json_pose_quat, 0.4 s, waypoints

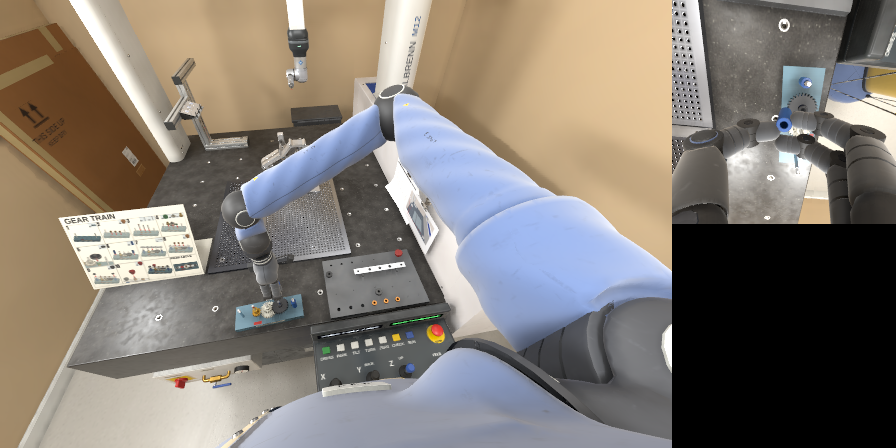R 550 70 124, 0 0 -100, -100 8 0, 1, tips 0 -16 159, 15 16 161, -15 0 156. Base. Camera 133 -26 873, 63 -19 -75, -28 -96 0
{"arm": {"position": [0.550, 0.070, 0.124], "rotation": [0.001, -0.679, 0.734, -0.001], "gripper": 0.001, "thumb": [0.000, -0.016, 0.159], "index": [0.015, 0.016, 0.161], "middle": [-0.015, 0.000, 0.156]}, "base": [0.000, 0.000, 0.000]}

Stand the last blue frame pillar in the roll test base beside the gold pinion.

{"arm": {"position": [0.527, 0.209, 0.122], "rotation": [0.003, -0.679, 0.734, 0.000], "gripper": 0.000, "thumb": [0.000, -0.007, 0.154], "index": [0.015, 0.006, 0.156]}}
